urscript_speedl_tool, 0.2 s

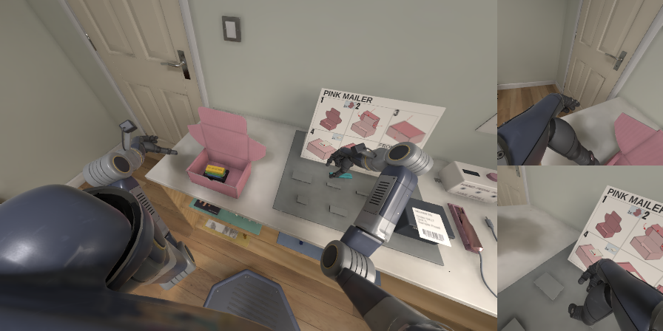R 308 488 389, -36 93 2, 8 1 100, 26, tips 15 19 124, 15 75 126, 6 43 74, -10 40 66, -21 39 60. L -308 416 443, 47 62 63, 80 0 -60, 96, tips 15 12 123, 21 -106 124, 4 -106 125, -13 -107 122, -28 -104 102. Base. Head 22 50. Camera 588, 0 77 64, 100 0 0

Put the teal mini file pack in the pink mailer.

speedl(in_tool([-0.216, 0.064, -0.060, 0.01, 0.02, -0.08]), a=5) # right
rq_move(187) # right
set_thumb([0.000, 0.000, 0.000]) # right
set_index([0.000, 0.000, 0.000]) # right
set_middle([0.000, 0.000, 0.000]) # right
set_ring([0.000, 0.000, 0.000]) # right
set_little([0.000, 0.000, 0.000]) # right
speedl(in_tool([0.001, 0.002, 0.001, 0.00, 0.00, 0.00]), a=5) # left
rq_move(0) # left
set_thumb([0.000, 0.000, 0.000]) # left
set_index([0.000, 0.000, 0.000]) # left
set_middle([0.000, 0.000, 0.000]) # left
set_ring([0.000, 0.000, 0.000]) # left
set_little([0.000, 0.000, 0.000]) # left
set_base([0.000, 0.000, 0.00])
set_head([0.00, 0.00])
